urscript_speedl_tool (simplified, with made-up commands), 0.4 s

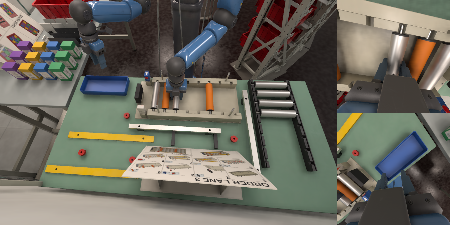R -365 544 534, -12 98 -17, -82 0 58, 40. L -1 691 423, 0 100 -1, -100 0 8, 35. Base. Camera 730, -6 90 43, 100 6 0

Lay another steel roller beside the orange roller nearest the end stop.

right: speedl(in_tool([0.000, 0.000, 0.000, 0.00, 0.00, 0.00]), a=5)
right: rq_move(147)
left: speedl(in_tool([0.001, 0.000, 0.000, 0.00, 0.00, 0.00]), a=5)
left: rq_move(127)
set_base([0.000, 0.000, 0.000])
